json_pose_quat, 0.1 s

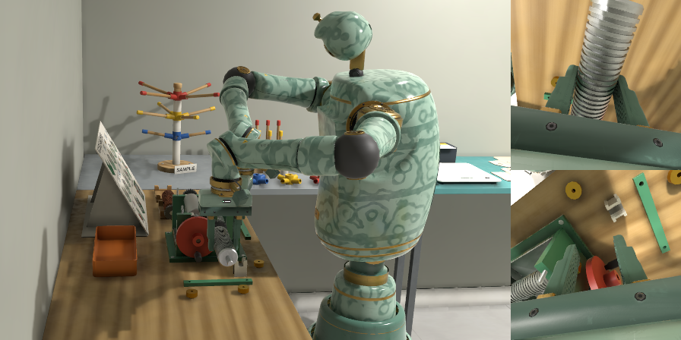R 374 99 144, 0 -1 -100, 21 98 -1, 42. L 428 371 170, 0 0 -100, 100 10 0, 41. Base. Camera 503 1817 708, -9 -97 -25, -100 8 5
{"right": {"position": [0.374, 0.099, 0.144], "rotation": [0.000, 0.105, 0.994, -0.003], "gripper": 0.042}, "left": {"position": [0.428, 0.371, 0.170], "rotation": [0.003, 0.672, 0.740, 0.000], "gripper": 0.041}, "base": [0.000, 0.000, 0.000]}

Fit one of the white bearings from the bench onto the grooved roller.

{"right": {"position": [0.366, 0.124, 0.104], "rotation": [0.003, 0.003, 1.000, 0.001]}, "left": {"position": [0.428, 0.371, 0.173], "rotation": [0.004, 0.672, 0.740, 0.000], "gripper": 0.027}}
